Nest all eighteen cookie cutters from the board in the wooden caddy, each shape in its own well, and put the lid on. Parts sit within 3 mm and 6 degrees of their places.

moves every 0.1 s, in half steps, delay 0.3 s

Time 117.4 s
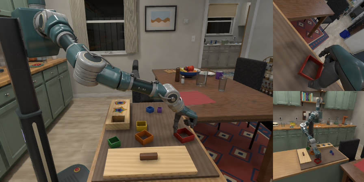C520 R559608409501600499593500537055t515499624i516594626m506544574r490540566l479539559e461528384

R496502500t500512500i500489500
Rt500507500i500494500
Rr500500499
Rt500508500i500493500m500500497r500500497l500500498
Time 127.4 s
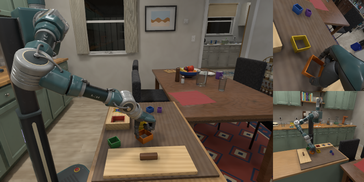C520 R511610407501600499579500561038t515510624i515581625m506544569r490540561l479540555e425524364

R454478544500522500500e440544520
R440486559500530500500m500500497l500501498e428554532
R430492570500534500500e421568550
R425496573498536501500m500501498r499501499l500501499
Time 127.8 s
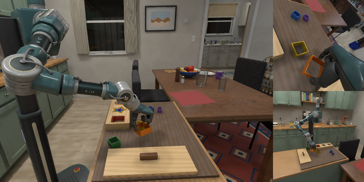C520 R508601410501600499582500557038t515510624i515581625m507544566r490540558l479540553e416529365

R423500574498538501500
R425502573499538498500e421560583
R433504566499534498500r500502499e443536560
R444506557500528500500e464518538
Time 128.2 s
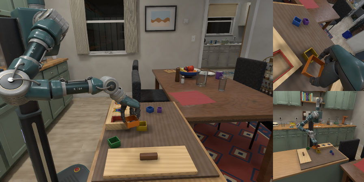C520 R494599423500600499593500536038t515510624i515581625m507544563r490541557l479541551e398543375

R459508541500520500500e483506518
R474506527498514501500e496500505
R485504514e502498499
Re502500496
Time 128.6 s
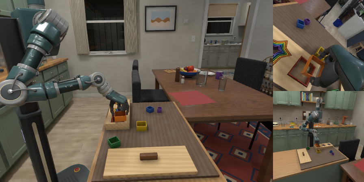C520 R479600438501600499599499511039t515510624i515581625m507545563r490543556l478541551e385552390

R498500501500500500500
hold
hold
hold
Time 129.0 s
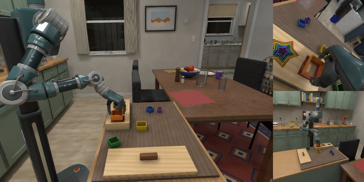C520 R476601441501600498600499505039t515510624i515581625m507545563r490543556l478541551e384552390

R501500502
hold
R501502502
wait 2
R498498501
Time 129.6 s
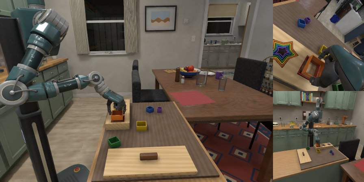C520 R476601441501600499600499504039t515510624i515581625m507545563r490543556l478541551e384552390

R501500502
R503502505e514496489
R504502507e522494482
R502502503e519492481
R500504500e512494486
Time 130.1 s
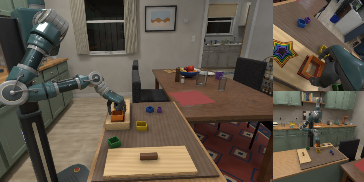C520 R476601441501600499600499504039t515510624i515581625m507545563r490543556l478541551e384552390

R498508501e506496494
R498512504
R498516504t502512500
R498520504
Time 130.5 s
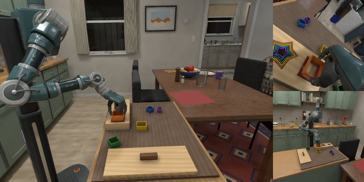C520 R477602441501600498600499504039t515510624i515581625m507545563r490543556l478541551e387551387

R497520502
R497514502
hold
hold
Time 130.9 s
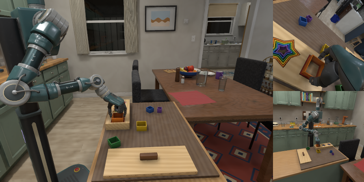C520 R476606442501600498600499505039t516509625i515581625m507545563r490543556l478541551e387551388

Rt500513499
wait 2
R500500500500498500500
R503500501500496500500t500506500i500494500
Rt501500500i500499500
Rt500499500i500501500
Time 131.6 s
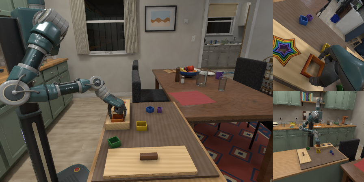C520 R476607442501600499600499505039t516510625i515581625m507545563r490543556l478541551e386552389

Rt500498500i500501500
R498494501t500498500i500502500
R498488501t500497500i500503500
R512482497t500499500i500501500
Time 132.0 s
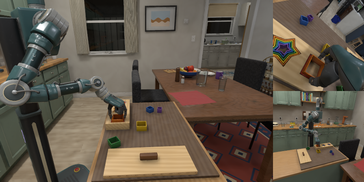C520 R477607441501600499600499506041t516508625i515583626m507545563r490543556l478541551e387551388

R537480492500502500500t499501500i500502500m500499505r500499502l500499503
R562482483500504500500t499502500i500501500m500498507r500498506
R582488476500504500500m500499508r500499504l501497504
R593496472500504500500m500500506r500497504l501499505
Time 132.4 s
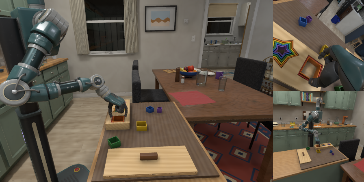C520 R479604441501600499600499506045t516506625i515585626m507545563r490543556l478541551e388551387

R597506472500504500500m500500505r500498504e584504492
R583512475
R561518482499502498500l500500502
R534516491r500500502
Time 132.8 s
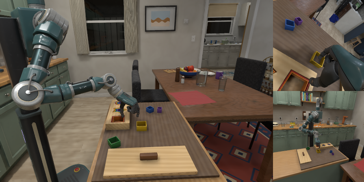C520 R497603435500600499600500503043t515507625i515586626m507544572r490540561l479539557e402553385

R512506497r500501501
Rr500501501
Rr500501501
R498500501
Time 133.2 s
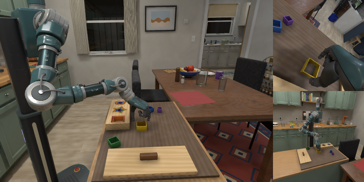C520 R509606431501600499600499502042t515507625i515586626m507543574r490539565l479539559e413554385

R499510503500502500500
R500524504
R499532505
R498530504
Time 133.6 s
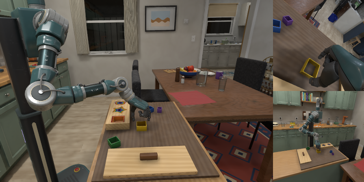C520 R509606431501600499600499502042t515507625i515586626m506543574r490540566l479539559e413554385

R498520501t500503500i500495500
Rt500509500i500490500
Rt500510500i500489500
R498500501t500510500i500495500
